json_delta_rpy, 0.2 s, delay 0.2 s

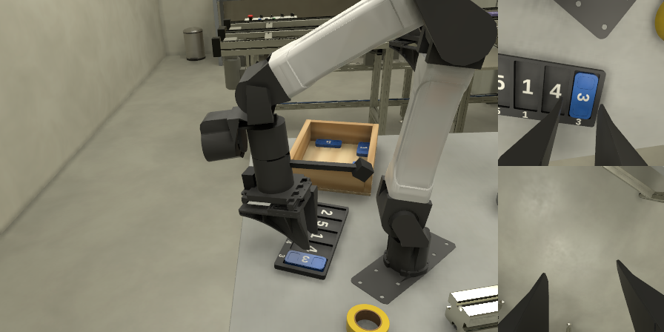R 400 -296 977, 2 1 -100, 3 100 1, 75. L 162 418 910, -10 -6 -99, -45 89 -1, 39. Camera -211 806 1329, 71 -53 -47, -62 -78 -6

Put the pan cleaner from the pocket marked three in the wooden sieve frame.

{"left": {"position": {"x": 1.5, "y": 1.1, "z": -0.8}, "rotation": {"roll": 0.3, "pitch": -0.3, "yaw": 0.3}}}
